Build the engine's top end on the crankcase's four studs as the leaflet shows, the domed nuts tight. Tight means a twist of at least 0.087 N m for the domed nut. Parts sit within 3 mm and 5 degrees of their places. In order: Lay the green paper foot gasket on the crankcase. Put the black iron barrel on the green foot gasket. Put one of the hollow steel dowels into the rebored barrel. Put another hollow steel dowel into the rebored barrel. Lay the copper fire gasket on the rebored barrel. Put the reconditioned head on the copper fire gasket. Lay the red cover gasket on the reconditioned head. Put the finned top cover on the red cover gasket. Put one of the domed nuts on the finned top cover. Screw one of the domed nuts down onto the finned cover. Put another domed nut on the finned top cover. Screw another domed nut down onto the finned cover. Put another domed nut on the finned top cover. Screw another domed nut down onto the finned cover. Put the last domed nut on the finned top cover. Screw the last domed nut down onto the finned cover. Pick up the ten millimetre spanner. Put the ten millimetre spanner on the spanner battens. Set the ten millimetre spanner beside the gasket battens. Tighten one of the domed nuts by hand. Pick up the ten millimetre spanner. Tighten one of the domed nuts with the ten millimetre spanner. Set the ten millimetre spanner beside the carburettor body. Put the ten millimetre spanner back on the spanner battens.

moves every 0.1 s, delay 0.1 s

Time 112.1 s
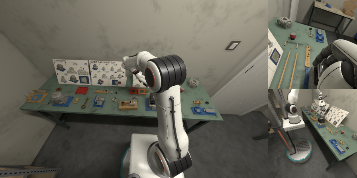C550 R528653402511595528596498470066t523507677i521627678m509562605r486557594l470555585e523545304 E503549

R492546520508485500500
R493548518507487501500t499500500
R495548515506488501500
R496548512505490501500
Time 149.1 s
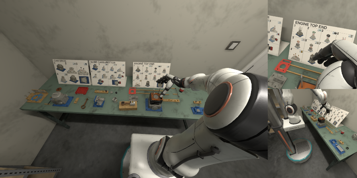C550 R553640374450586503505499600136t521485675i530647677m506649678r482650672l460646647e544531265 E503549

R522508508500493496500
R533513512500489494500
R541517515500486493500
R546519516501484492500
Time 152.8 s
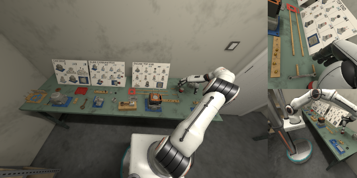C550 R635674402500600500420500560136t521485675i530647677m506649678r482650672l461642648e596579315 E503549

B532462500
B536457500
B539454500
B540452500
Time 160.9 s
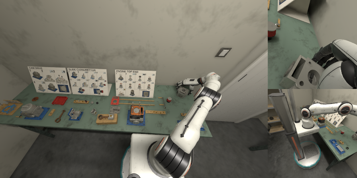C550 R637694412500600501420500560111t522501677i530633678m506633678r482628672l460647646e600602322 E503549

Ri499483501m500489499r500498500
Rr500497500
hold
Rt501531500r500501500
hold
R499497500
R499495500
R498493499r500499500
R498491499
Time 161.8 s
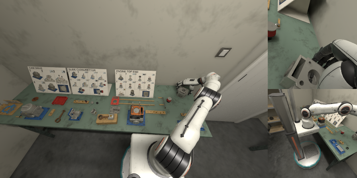C550 R637694412500600500420500560110t522502677i530633678m505633678r482628672l460645647e600602322 E503549

R499489500
R500489500
R500490499
R499488499
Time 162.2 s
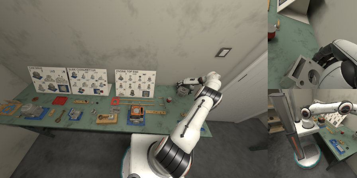C550 R637692412500600501420500560109t522502677i530633678m505632678r482628672l460646647e600600322 E503549

hold
hold
hold
hold
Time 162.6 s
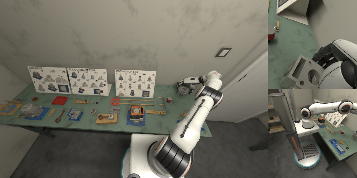C550 R637690412500600501420500560109t522502677i530633678m505632678r482628672l460646647e600599322 E503549

hold
hold
R499495498
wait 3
R499490499
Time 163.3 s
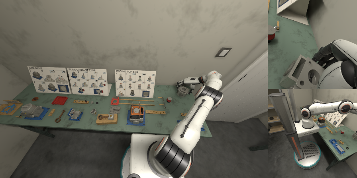C550 R637690412500600501420499561109t522502677i530633678m505632678r482628672l460646647e600599322 E503549

R498483498500501500500t500530499i499482501m502490500
R496476497500504500500
R494473495500508500500
R491470492500514499500
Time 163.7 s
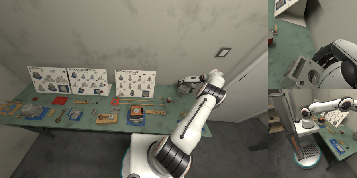C550 R636685411500600500423500564109t521502677i531633678m506632678r482628672l460646647e599594321 E503549

R487468489500518500500
R484467486500522500500
R483468485500525500500
R481467484500527500500
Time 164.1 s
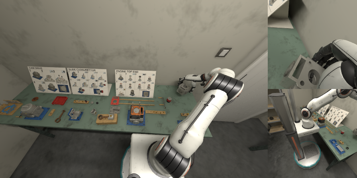C550 R631673406500600500445500584109t521502677i531633678m506632678r482628672l460646647e591571313 E503549

R480467483500529500500
R479468483500530499500
R479469483500530499500
R480471484500528499500
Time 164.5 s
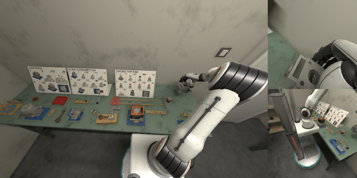C550 R623661399500600501488499599109t521502677i531633678m506632678r482628672l460646647e576549300 E503549

R483474487499524500500
R485478489499521500500
R487482490499518499500t502530500i497482501
R489484491499515499500
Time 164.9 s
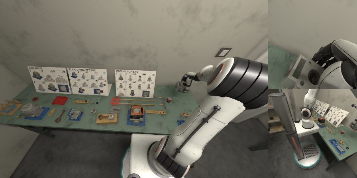C550 R617653394500600501525499597109t521502677i531633678m506632678r482628672l460646647e562538288 E503549

R491484493499513499500
R492485494499512499500
R492486494499512499500
R493486494499512499500
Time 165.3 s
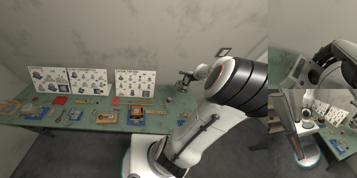C550 R612648390500600501545500589109t522502677i530633678m506632678r482628672l460646647e555535282 E503549

R493487493499511499500
R492486493499513499500
R490485492499515500500
R489484491499518499500
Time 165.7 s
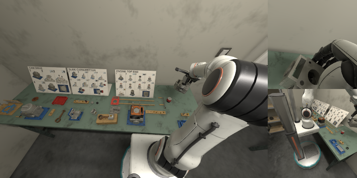C550 R609644387500600500563500578109t522502677i530633678m506632678r482628672l460646647e551533277 E503549

R487482489499521499500
R485480487499525499500
R483478485499528499500
R482478484498530499500
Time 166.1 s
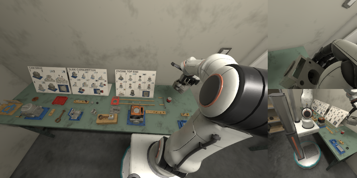C550 R603638382500600501585500552109t522502677i530633678m506632678r482628672l460646647e546531272 E503549

R481478484498531499500
R482479485498531500500
R482481485498531500500
R481482484498531501500
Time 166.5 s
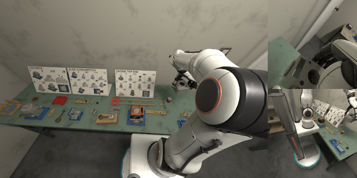C550 R594631375500600501600500507109t522502677i530633678m505632678r482628672l460646647e543531271 E503549

R481483484498531501500
R481483484498531501500
R481484485498530501500
R481486484498531501500
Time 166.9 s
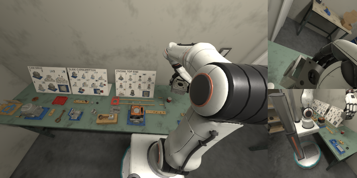C550 R586625368500600501592501461109t522502677i530633678m505632678r482628672l460646647e543532276 E503549

R481487484498531501500
R481488484498531501500t500529500m502490500
R481489483499531501500
R481490483499531501500
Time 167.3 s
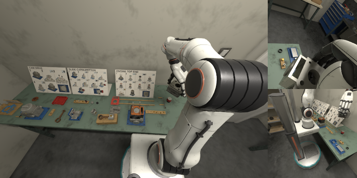C550 R577621360500600501564501423109t522502677i530633678m506632678r482628672l460646647e543533281 E503549

R481491483499531501500
R482494484499530502500
R484497486499527502500
R486499488499523501500
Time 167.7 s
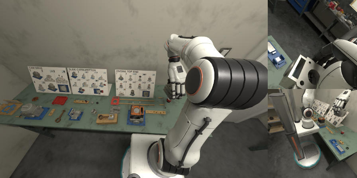C550 R569619353499600501524502403109t521502677i530633678m506632678r482628672l460646647e544534283 E503549

R489501490499518501500
R491502492499514501500
R494501494499510501500
R497499496500506501500
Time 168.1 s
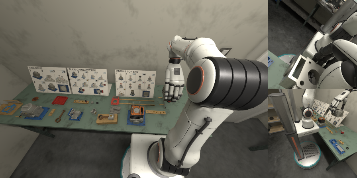C550 R565621350499600501498501400109t521502677i530633678m506632678r482628672l460646647e545534283 E503549

R499498498
hold
hold
hold
hold
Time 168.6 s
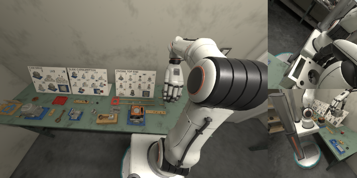C550 R564622349498600501495501400109t521502677i530633678m506632678r482628672l460646647e545534283 E503549

hold
R501497498
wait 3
B499503500
B497512500
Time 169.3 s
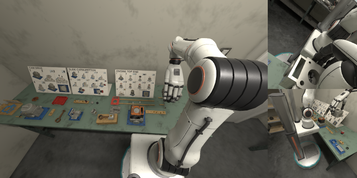C550 R564622349498600501495501400109t521502677i530633678m506632678r482628672l460646647e545534283 E503549

B495524500
R497496498500500499500 B492537499
B490548499
B488554499
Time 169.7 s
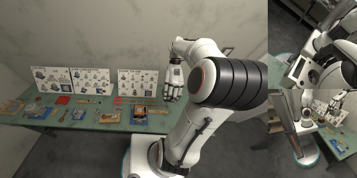C550 R564622349498600501495501400109t521502677i530633678m506632678r482628672l460646647e544534283 E503549

R499497499 B487558499
B486561499
B487561499
B488556499
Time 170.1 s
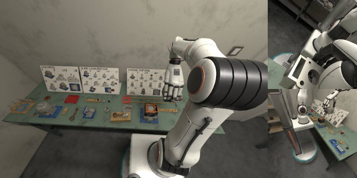C550 R564622349499600501495501400109t521502677i530633678m506632678r482628672l460646647e545534283 E503549

B489549499
B491541499
B494529500
B496516500
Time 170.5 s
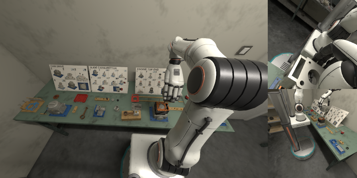C550 R565622349499600501495501400109t521502677i530633678m506632678r482628672l460646647e546534283 E503549

hold
hold
hold
hold
